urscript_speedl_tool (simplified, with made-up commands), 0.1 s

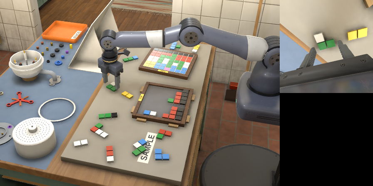R -128 978 1358, 0 100 0, 76 0 -65, 64. Base. Camera 1035, 0 61 80, 100 0 0

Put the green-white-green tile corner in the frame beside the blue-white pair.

speedl(in_tool([0.000, -0.003, 0.037, 0.00, 0.00, 0.00]), a=5)
rq_move(107)
set_base([0.000, 0.000, 0.00])
